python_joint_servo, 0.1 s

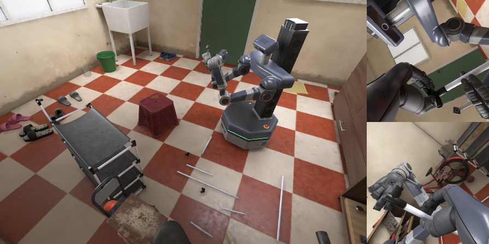R joints 21 54 -3 99 106 -94 68, 390 -87 748, -56 82 7, 82 57 -6, 7, tips 15 34 124, 24 54 125, 7 57 125, -10 43 56, -22 42 51. L joints -10 84 0 70 110 -103 -107, 386 -70 837, 7 -99 -12, 99 8 -7, 7, tips 15 -34 124, 24 -58 126, 7 -55 126, -10 -43 56, -22 -42 51. Torso joints 25. Base. Camera 859 1273 1392, -11 -73 -67, -99 14 1
right.servo_j([0.368, 0.940, -0.057, 1.733, 1.857, -1.648, 1.194])
right.gripper.move(0.007)
right.move_thumb(0.015, 0.034, 0.124)
right.move_index(0.024, 0.054, 0.125)
right.move_middle(0.007, 0.057, 0.125)
right.move_ring(-0.010, 0.043, 0.056)
right.move_little(-0.022, 0.042, 0.051)
left.servo_j([-0.171, 1.459, 0.007, 1.229, 1.913, -1.802, -1.870])
left.gripper.move(0.007)
left.move_thumb(0.015, -0.034, 0.124)
left.move_index(0.024, -0.058, 0.126)
left.move_middle(0.007, -0.055, 0.126)
left.move_ring(-0.010, -0.043, 0.056)
left.move_little(-0.022, -0.042, 0.051)
torso.move(0.025)
base.move(0.000, 0.000, 0.000)

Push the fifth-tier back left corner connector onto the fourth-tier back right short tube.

right.gripper.move(0.000)
right.move_thumb(0.017, 0.054, 0.116)
right.move_index(0.021, 0.042, 0.120)
right.move_middle(0.006, 0.049, 0.122)
right.move_ring(-0.010, 0.044, 0.055)
right.move_little(-0.021, 0.041, 0.051)
left.gripper.move(0.000)
left.move_thumb(0.018, -0.054, 0.116)
left.move_index(0.021, -0.042, 0.119)
left.move_middle(0.006, -0.047, 0.122)
left.move_little(-0.021, -0.041, 0.052)
